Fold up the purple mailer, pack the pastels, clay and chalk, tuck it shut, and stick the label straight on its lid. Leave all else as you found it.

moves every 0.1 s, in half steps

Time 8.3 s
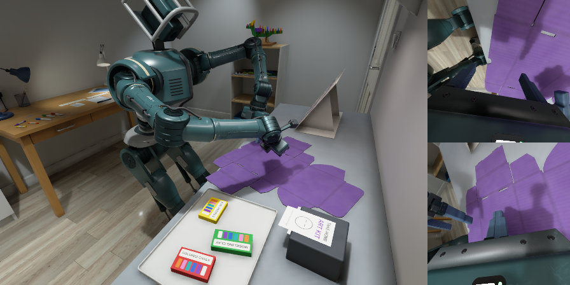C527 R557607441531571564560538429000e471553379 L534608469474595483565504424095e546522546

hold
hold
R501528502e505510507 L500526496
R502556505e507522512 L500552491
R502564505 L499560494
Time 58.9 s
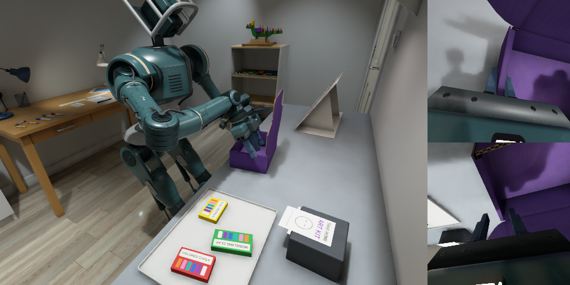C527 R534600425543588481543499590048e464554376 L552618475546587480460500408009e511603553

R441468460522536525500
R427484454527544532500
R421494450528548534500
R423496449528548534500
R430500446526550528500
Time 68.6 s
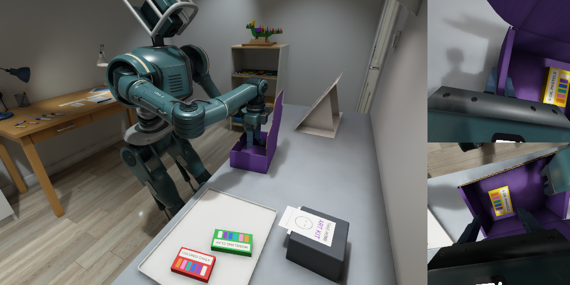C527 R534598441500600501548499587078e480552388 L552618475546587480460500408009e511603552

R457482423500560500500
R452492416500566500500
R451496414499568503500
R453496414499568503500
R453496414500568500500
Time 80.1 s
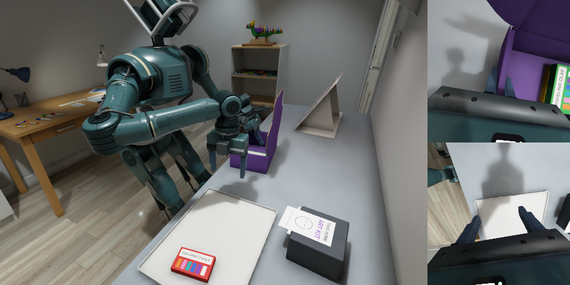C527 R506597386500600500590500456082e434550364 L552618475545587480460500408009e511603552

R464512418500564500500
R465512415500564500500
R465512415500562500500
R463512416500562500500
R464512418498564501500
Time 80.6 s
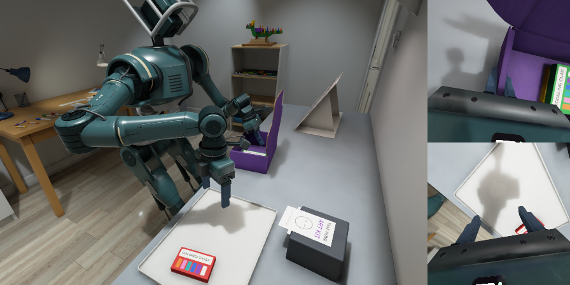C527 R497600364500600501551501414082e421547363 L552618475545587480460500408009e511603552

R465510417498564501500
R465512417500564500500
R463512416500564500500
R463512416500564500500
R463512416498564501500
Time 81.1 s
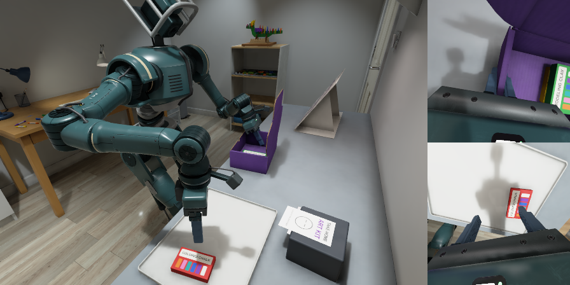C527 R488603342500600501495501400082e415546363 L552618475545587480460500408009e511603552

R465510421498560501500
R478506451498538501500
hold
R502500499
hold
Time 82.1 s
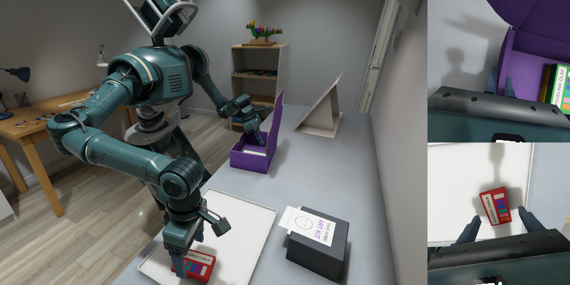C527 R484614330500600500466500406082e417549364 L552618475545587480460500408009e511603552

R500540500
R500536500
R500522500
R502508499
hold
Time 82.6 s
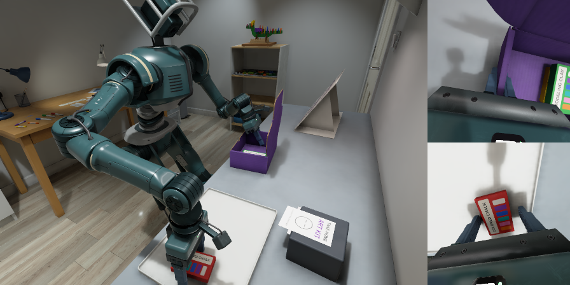C527 R484621330500600500467500406082e418551364 L552618475546587480460500408009e511603552

R500500500500500500497
hold
R500500500500500500497
R500500500500500500497
hold
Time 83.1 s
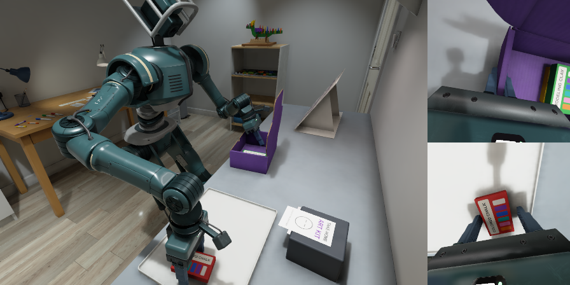C527 R484621330500600500467500406076e418551364 L552618475545587480460500408009e511603552

R500500500500500500497
hold
R500500500500500500497
hold
R500500500500500500497
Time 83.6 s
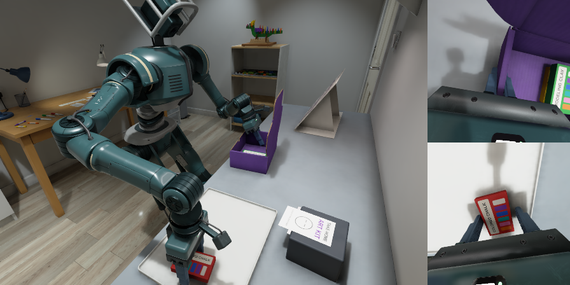C527 R484621330500600500467500406070e418551364 L552618475545587480460500408009e511603552

hold
R500500500500500500497
hold
R500500500500500500497
hold
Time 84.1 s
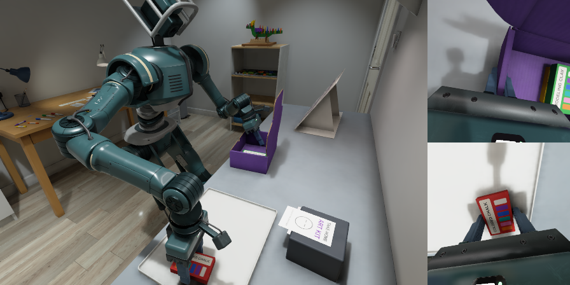C527 R484621330500600500467500406061e418551364 L552618475545587480460500408009e511603552

R500500500500500500497
hold
R500500500500500500497
hold
R500500500500500500497
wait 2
R501464502 L500500500499500498515
R502430505500496500500 L501498497
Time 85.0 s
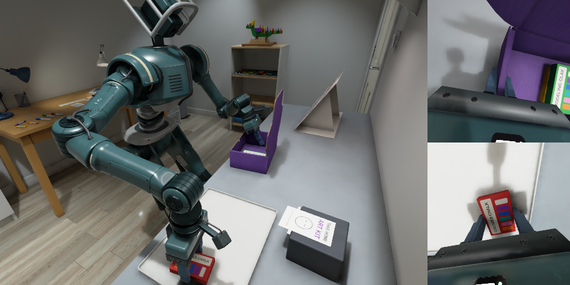C527 R484619330500600500467500406057e418550364 L552618475545587481460500408009e511603552

R510426524500480500500 L501484497
R518448545500464500500 L500462496499502498512e519490489
R526468563500450500500 L500428496e532480477
R530478574500440500500 L500404500499498503520
R534484581502434499500 L501402506492488512500e538474457
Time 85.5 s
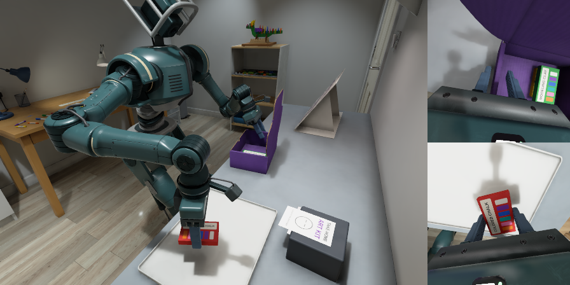C527 R488606340500600500494500400057e416547364 L552608475546586480460500409034e516599548

R534486581503434501500e516498497 L502420510487480525500e562450488
R534484581501434502500 L505438515479470538500e574432520
R536484581500436500500 L507448521476462545500e560436532
R534486581500436500500 L503452523473458549500e538456527
R533486579502436499500 L504450520473460549500e526468524
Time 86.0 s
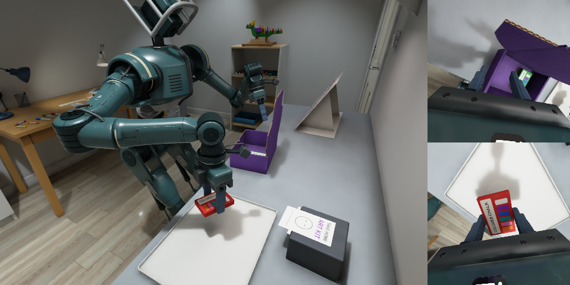C527 R498602363500600500556500417057e422548363 L553588479523593473491474404050e530586550

R533484579502434499500 L504450518473460549500e522468530
R533482579500434500500 L505450517473460549500e520464541
R532484582500434500500 L504448518473460549500e516462552
R534484581500436500500 L505446517472458550500e513460560
R533484579500436500500 L510448513473458549500e511458559
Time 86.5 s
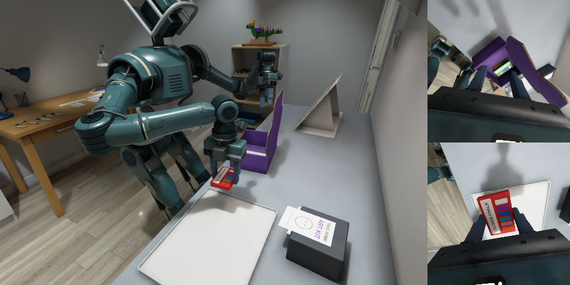C527 R506598384500600500593500463057e434550364 L554574484496588453539458418050e535577561

R533486579500436500500 L516452506476460550500e509458551
R534486581503434501500 L526458491484462553500e512470517
R534486583503434501500 L538464477489462555500
R539488583500436500500 L546468465492462556500
R542492586500436500500 L546474460494464555480
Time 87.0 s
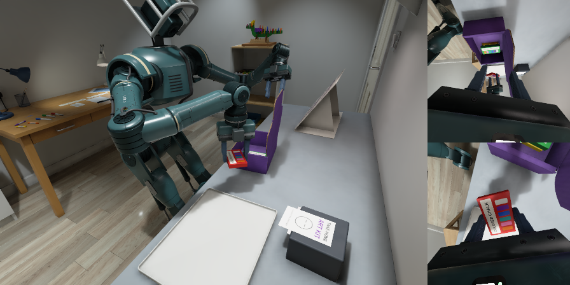C527 R515594406500600500598500521057e451551368 L562563480476574436581478445050e539570562

R549496590500436500500 L535490456494470546500
R551500591502436499500 L519508448496478535500
R551502591502436499500 L496532441499488518500
R551502591502434499500 L480552435500496504500
R551504591500436500500 L471562434
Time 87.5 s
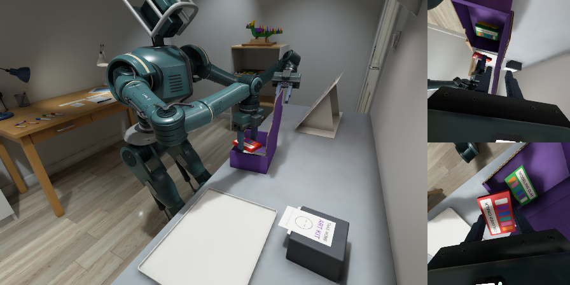C527 R528594429500600501570500572057e472552380 L565567466469565430591500459030e539573552

R547508586499440498500 L473560438500500500470
R535528565499454498500 L490538457503500507500
R522552540502472499500 L507514477506500515500
R511572519502486499500 L512500493506500513500
R504574505
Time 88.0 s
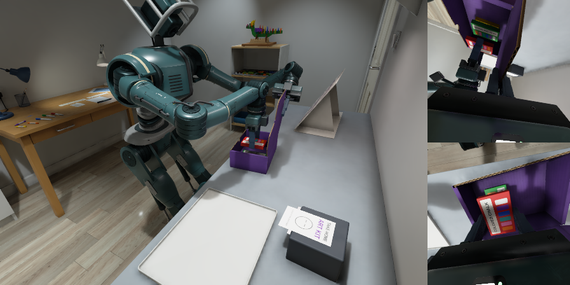C527 R536603444500600501540500592057e482555391 L563576457464564432591508459003e539575545

R500562500 L501500502
R500544500500502500512
R500524500
hold
hold
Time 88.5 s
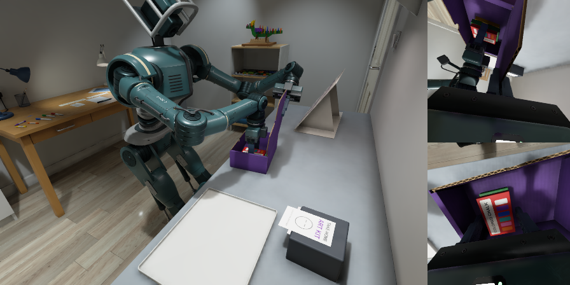C527 R536614444500600500540500592069e481560392 L563576457464564432591508460003e539575545

hold
hold
R500456500 L500500500500500500500
R499416498502502499460
R492408492508510499460
R484432483516520502460
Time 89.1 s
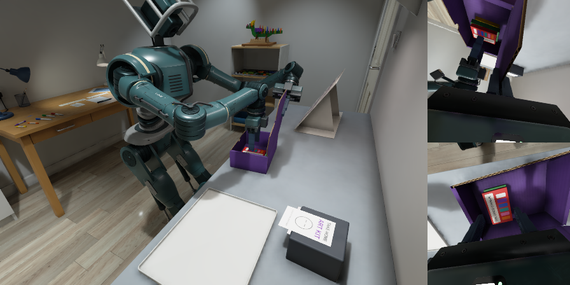C527 R535601443501600503543497590060e481554390 L563576457464564432591508460003e539575545

R475458474525532502460
R469478465534544503460
R465488461538550503460
R467490460540550502467
R469490459540550502500
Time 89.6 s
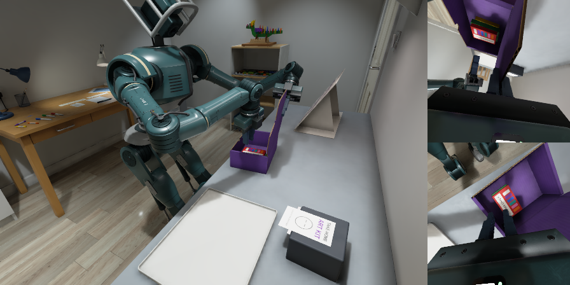C527 R528594435505595531573475564015e464557376 L563576457464564432591508460003e539575545

R469488459540550502500
R471486458540548502500
R474486457539548505500
R486486454541544508500
R499486452545540513500
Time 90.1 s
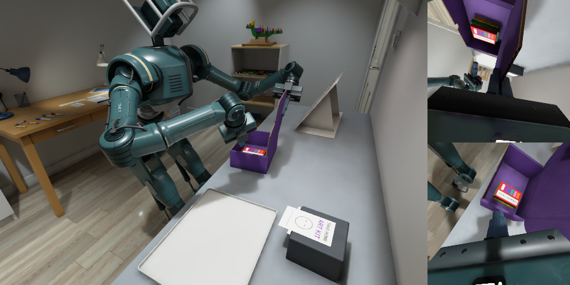C527 R521590424522579557592464516000e439560368 L563576457464564432591508460003e539575545

R512484449548536516500
R520484447550532519500
R526484445551530521500
R527484447552530523500
R528482444551530521500
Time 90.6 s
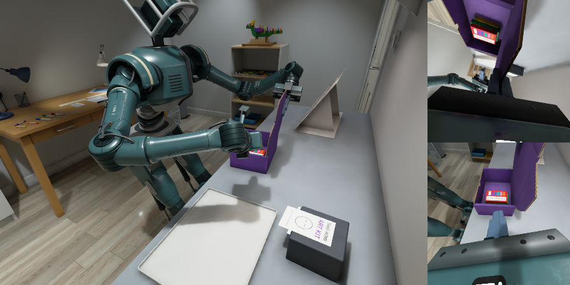C527 R526586410530553580595483475000e434563368 L563576457464564432591508460003e539575545

R527482447546528521500
R518490466530518513500
hold
hold
hold
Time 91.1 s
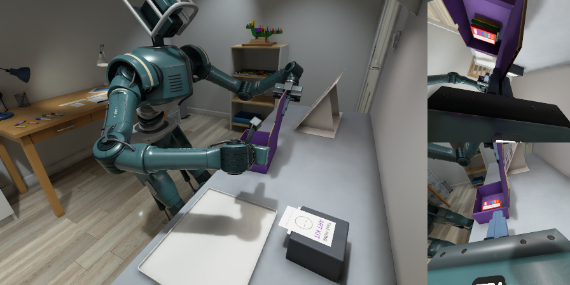C527 R530583402537537585592500460000e435566369 L563576457464564432591508460003e539575545

hold
R527502497504502505500
R555502495508502508500
R570502500509500509500
R564502507508500508500
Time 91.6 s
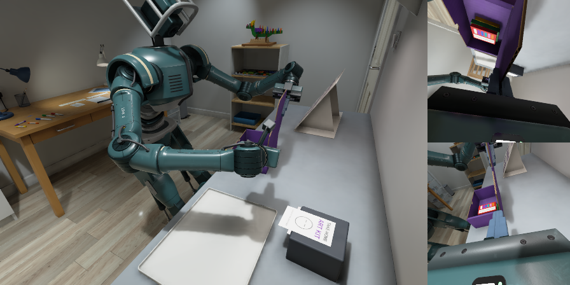C527 R539584402536535587591506460000e446567372 L563576457464564432591508460003e539575545

R547500527504502505500
R530500548503502501525
R505498555
R488498551500500500540
R480496548500500500538
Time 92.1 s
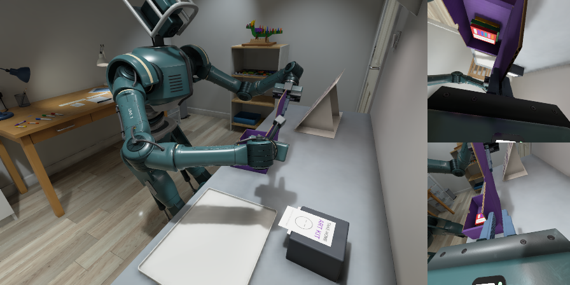C527 R545584412536534587591509459020e450569374 L563576457464564432591508459003e539575545

R485496555500500500540 L500500500
R495496559500500500532
R505498557500500500512
R507496550
R505498541500500500486
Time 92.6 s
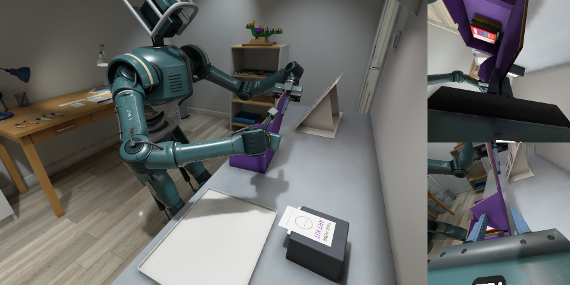C527 R544583425536534587591509459050e449570374 L563576457463564433591508459003e539575545

R506498534
R511498530500500500478
R517498528
R523500527503498501471
R523502518
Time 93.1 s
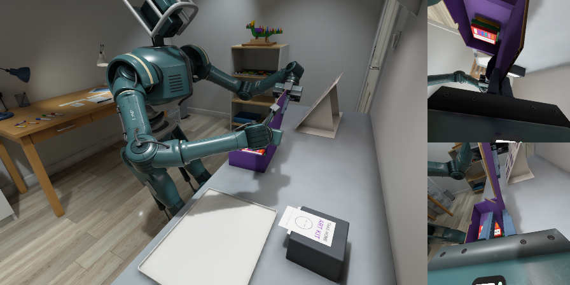C527 R547582431537534586590508458013e452571376 L563576458462564433590509457003e539574545

R520502511
R515502509
hold
R506502508
hold
hold
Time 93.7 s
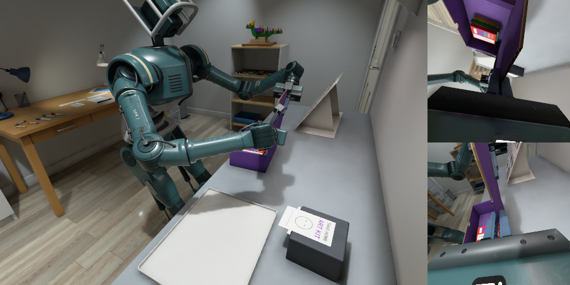C527 R550583431535534587591509460006e455571378 L563576458463564433591509459003e539574545

L498500490499498498515
L502498495497498499500
L518480525494498501500
L537460569491498504500
L549448590487498506500
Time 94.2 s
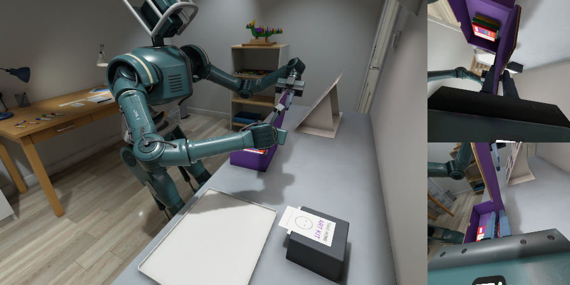C527 R550583433536533587591509459006e456571378 L568570466463560430591508459018e539573548

L548456584485498506494
L550484550480498509500
L548516516474498511486
L525554493475498513500
L500574491478498510522
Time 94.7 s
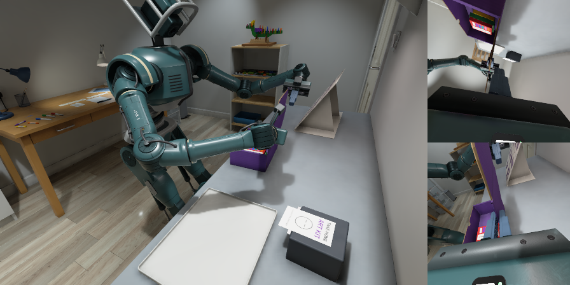C527 R550583433536533587591509459006e456571378 L578573474459542419591509459000e539574552

L477572497484498507500
L463552501487498506540
L452526495493498503539
L447510484498500501540
L450504465502502499534
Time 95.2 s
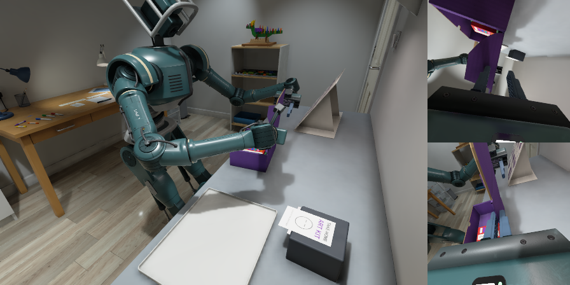C527 R549583433533534588592508462006e456571378 L568581472460534415591508460042e530586557

L458502455502502499513
L464498457
L469496465500502500486
L477496473
L485498472500500500478
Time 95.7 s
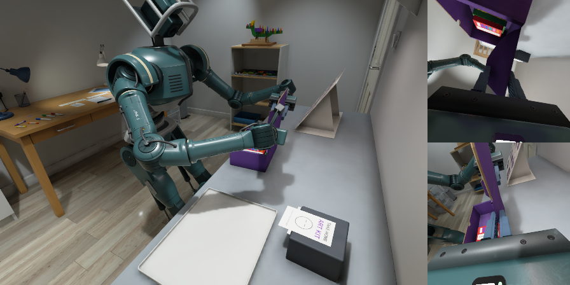C527 R550583432535533588591509460006e456571378 L561581464459534415591508459033e528589554

L492500466
L498500466500500500490
L504502470500502500490
L510502478500500500481
L508502488
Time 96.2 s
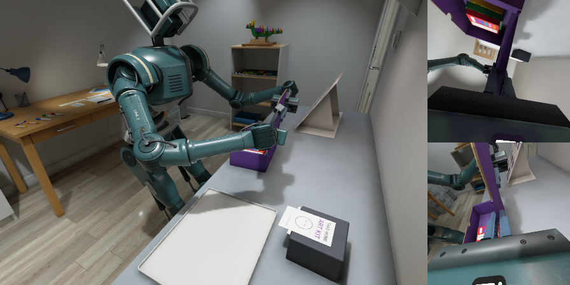C527 R550583432535533588591509460006e456571378 L562581458458534416590508458009e529588549

hold
hold
hold
R486500513488502479500 L487502501490496478500
R471500519479502457500 L471502508481496458500
